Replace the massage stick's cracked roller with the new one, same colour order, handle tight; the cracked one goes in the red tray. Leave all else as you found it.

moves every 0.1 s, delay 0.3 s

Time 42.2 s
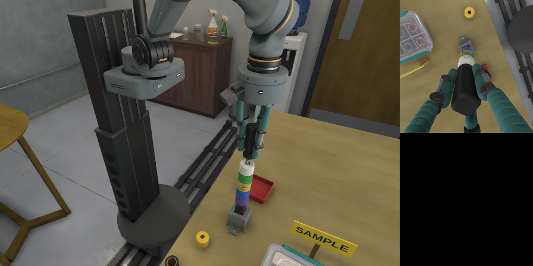C535 R536592368500600499403500522033e497496408

R490493468500501500500
R488502458501502500500
R487512455
R489525460499501500500
R491535467
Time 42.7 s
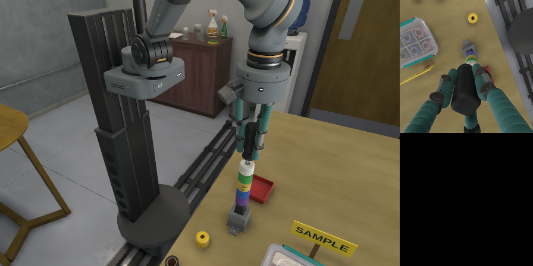C535 R532589355500600500403500524033e496501400

R494542476
R496547482499501499500
R498549488
R499550492499501500500
R500550496
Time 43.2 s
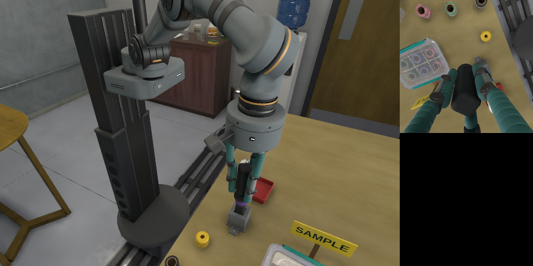C535 R527608339500600501403500525033e497516386

R501551498
R501551499
R501550500499501499500
R501549500
R502546500
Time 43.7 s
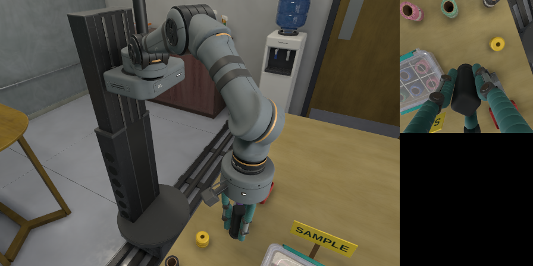C535 R527633337499600501403499526033e500532380

R501537500
R501527500
R501517500
R501510500
R501505500
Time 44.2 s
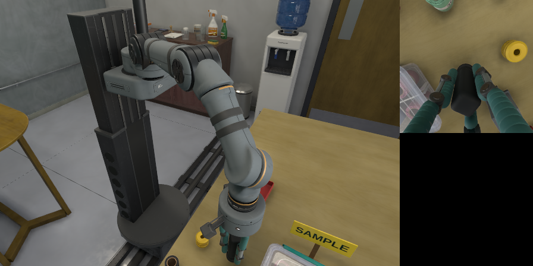C535 R527658337500600500404500527033e502549377

hold
hold
R500502500500500500521
hold
hold
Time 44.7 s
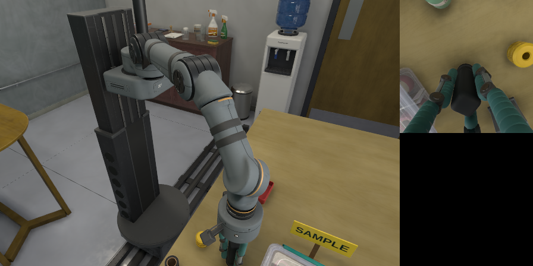C535 R527660337500600500404500527033e502551377

hold
hold
hold
R501497500
R500490500
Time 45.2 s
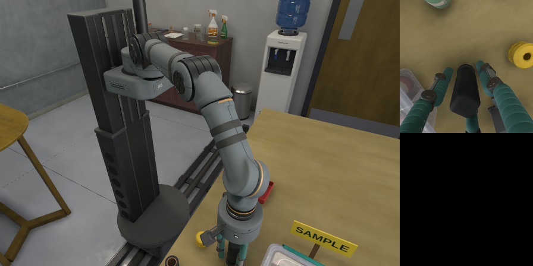C535 R527661337500600500404500527054e502551377

R500479501
R500466501
R500455500
R499449500
R499448501
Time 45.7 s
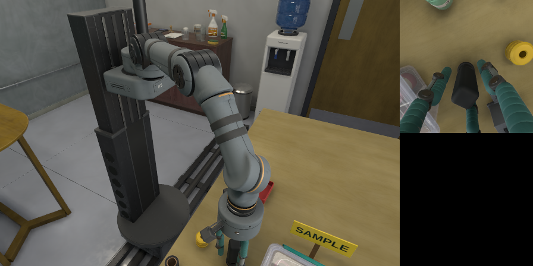C535 R527654337500600499404500527054e502543378

R499447502
R500447503
R501447505
R502448509
R503449513
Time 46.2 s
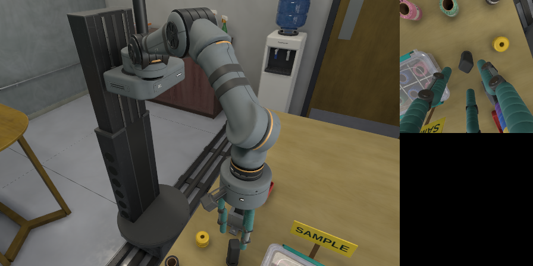C535 R527624337501600499404501527054e498523383

R505452520
R507456528
R510467537
R513480545
R513497546
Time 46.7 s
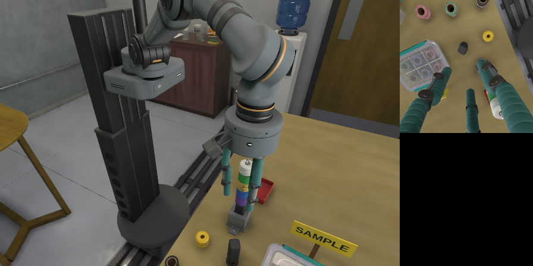C535 R529597346501600499404501527054e496507394

R511515539
R507532525
R503545510
R501550502
R501548499
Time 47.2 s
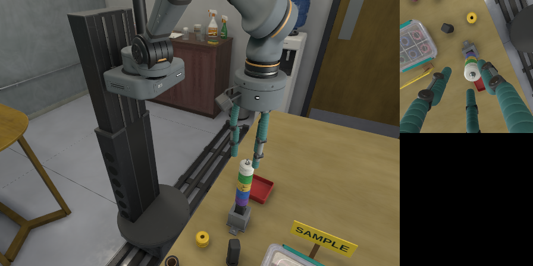C535 R535598367500600499404500527054e499498406

R500538500
R500525500
R500513499
R500505500
R500501500
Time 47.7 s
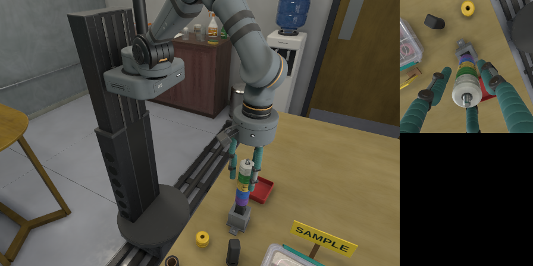C535 R535620367499600500404499527054e505507399

hold
hold
R500500500500500500478
hold
hold
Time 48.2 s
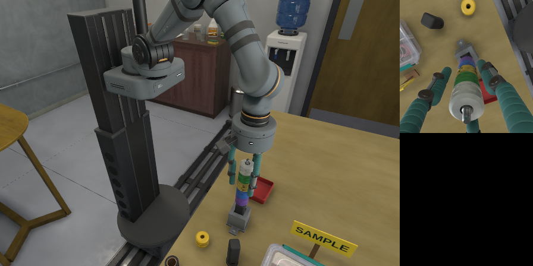C535 R535622367500600500404500527054e505508399

hold
hold
hold
R500496500
R500490500
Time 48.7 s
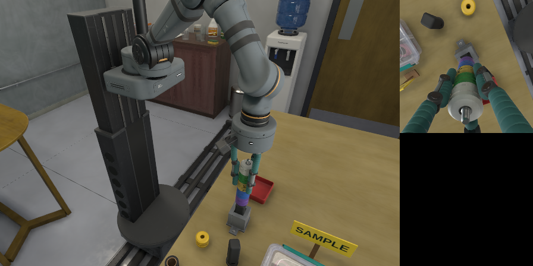C535 R535622367500600500404500527036e505508399

R500479500
R500466500
R499456500
R499450500
R501451503
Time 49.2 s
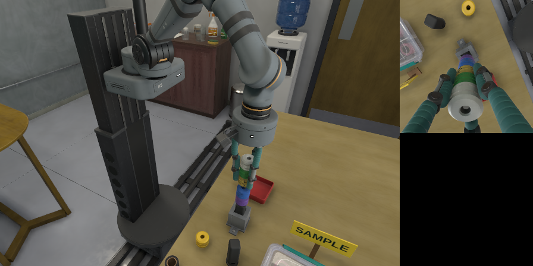C535 R535613367500600499404500527036e502503402

R504458507
R511471517
R521485530
R528498539
R530509542
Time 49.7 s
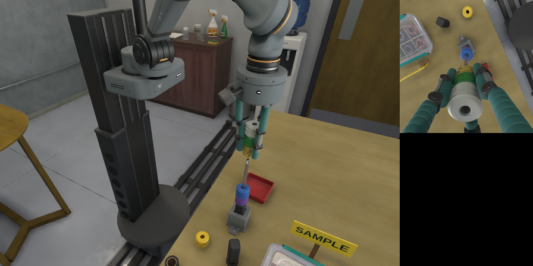C535 R537590370500600499404501527036e498495410

R527521539
R523531534
R519539526501500499500
R515545520
R510549514
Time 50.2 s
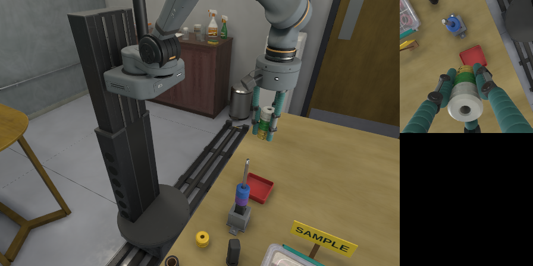C535 R551597391499600499404499527036e508495420

R507551509
R504552505
R502553502
R501551500
R500547499
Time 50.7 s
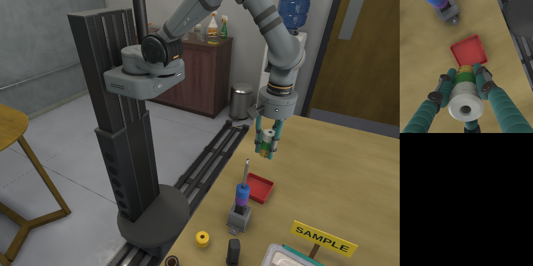C535 R556627399499600500404499527036e522506418

R500538499
R500524499
R500512499
R499505500
R499501500
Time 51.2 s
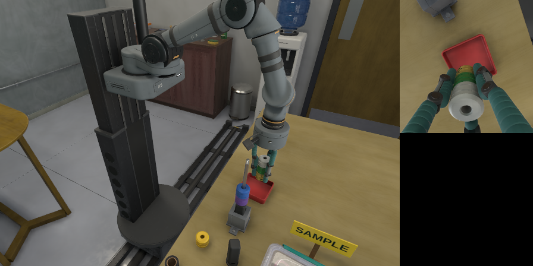C535 R557646399500600500404500527036e530521413

hold
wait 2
R499504500
R498509501
R496517502
R494522503
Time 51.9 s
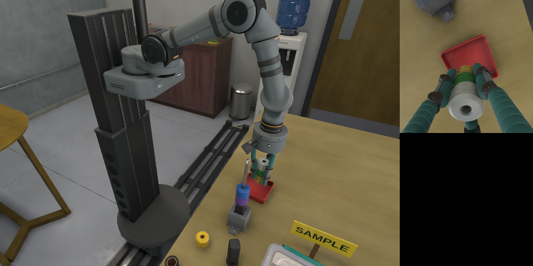C535 R556648399500600500404500527036e531523413

R496521502
R499517501
R500512500
R500508500
R500504500
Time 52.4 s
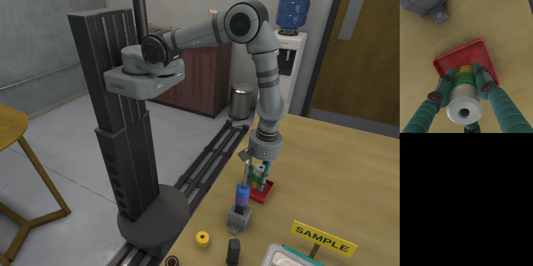C535 R554657400500600500404500527036e533530411

hold
hold
R500502500500500500511
hold
hold
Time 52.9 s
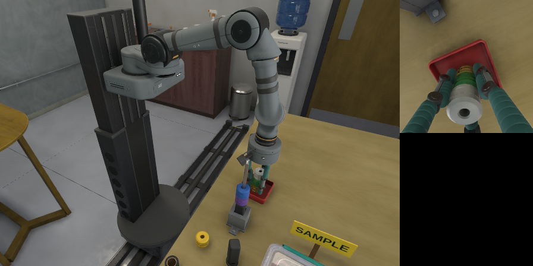C535 R554660400500600500404500527036e534532411

hold
R499500500
hold
R500495500
R500485500
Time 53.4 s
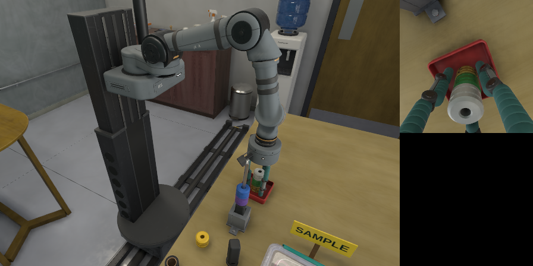C535 R554660400500600500404500527047e534532411

R500481500
R500483500
R500489500
R500495500
hold
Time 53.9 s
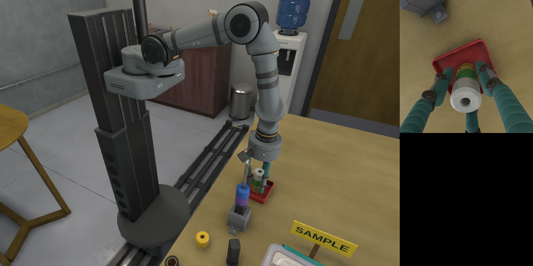C535 R554654400500600500404500527047e532526412

hold
R500500500500500500484
hold
hold
hold
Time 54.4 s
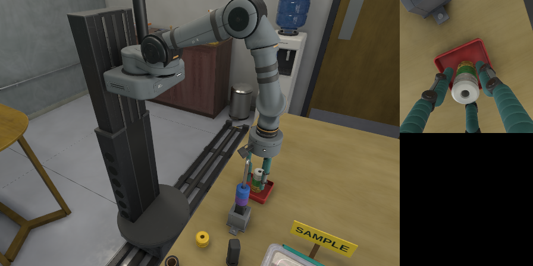C535 R554652400500600500404500527046e531525412

hold
hold
R500499500
R500494500
R500486500
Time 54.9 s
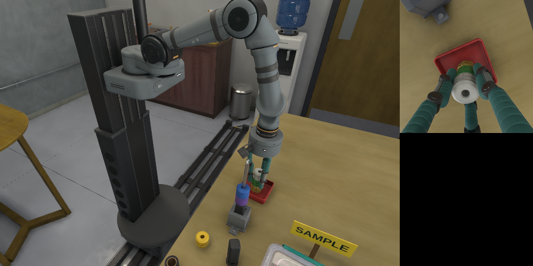C535 R554652400500600500404500527036e531525412

R500473500
R498462500500501500500
R491455497500502501500
R483455493
R471464488501502501500
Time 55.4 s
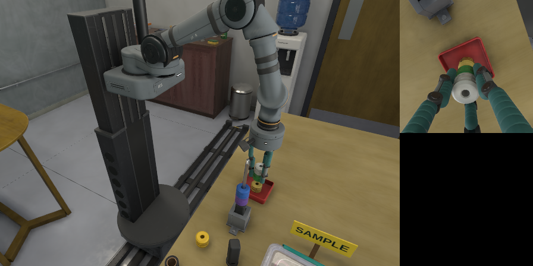C535 R554639399501600499404501528036e527516414

R461475484
R455486480
R453494478500501500500
R454499474500502500500
R457500470500502501500
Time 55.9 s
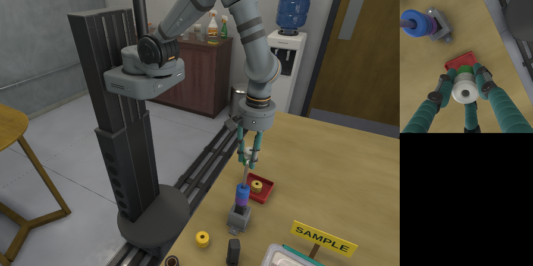C535 R535624392500600500405500530036e510501412

R462500465
R468500460500501501500
R474500455
R480502452499502500500
R484508452
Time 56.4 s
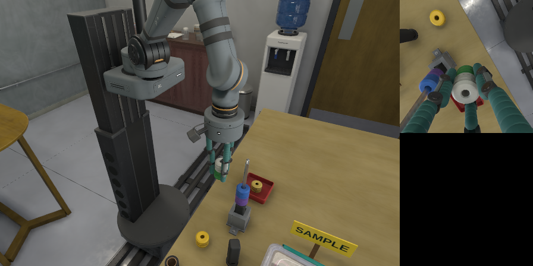C535 R516624376500600500405500532036e495501400

R487516455499501500500
R490526466499502500500
R494533478
R498528489
R500518497
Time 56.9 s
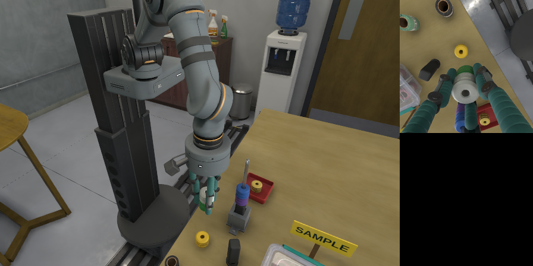C535 R507633351500600501406500535036e488512385

R501508501
hold
hold
hold
R500504500
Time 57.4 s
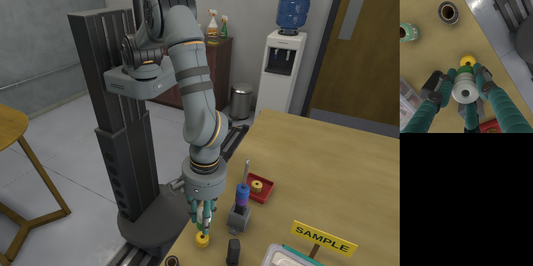C535 R507640349500600500407500536036e489519381

R500510500
R499519501500501500500
R499525501
R499524501
R500519500
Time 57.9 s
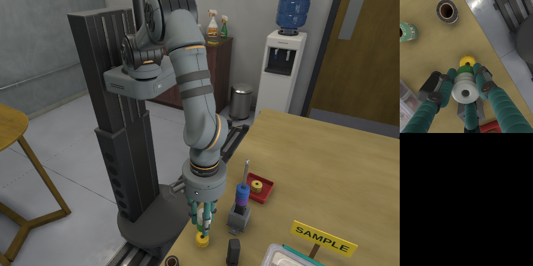C535 R506646350500600500407500536036e490522380

R500513500
R500508500
R500504500
hold
hold
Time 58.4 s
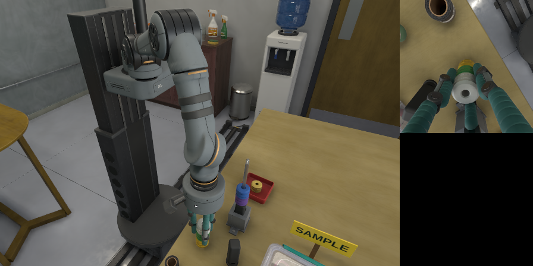C535 R507653350500600500407500536036e491529377

R499501500500500500511
hold
hold
hold
R500505500
